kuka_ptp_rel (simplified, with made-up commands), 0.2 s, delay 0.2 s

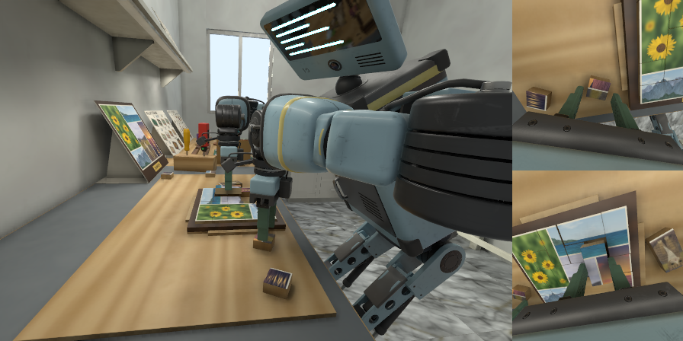R joints 129 25 -95 106 -83 81 -99, 469 -47 64, 0 10 -100, 0 -100 -10, 38. L joints 125 54 -92 131 92 -90 53, 394 210 51, 0 1 -100, -42 -91 -1, 51. Torso joints 339. Base. Camera 488 651 291, -15 -96 -25, -99 14 4

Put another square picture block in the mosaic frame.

R: PTP_REL {A1 0.27, A2 -1.02, A3 -0.70, A4 -0.72, A5 -0.04, A6 1.26, A7 0.29}
R: GRIP(30.5)
L: PTP_REL {A1 -0.57, A2 0.38, A3 -0.13, A4 -0.06, A5 -0.48, A6 0.67, A7 -0.93}
L: GRIP(33.3)
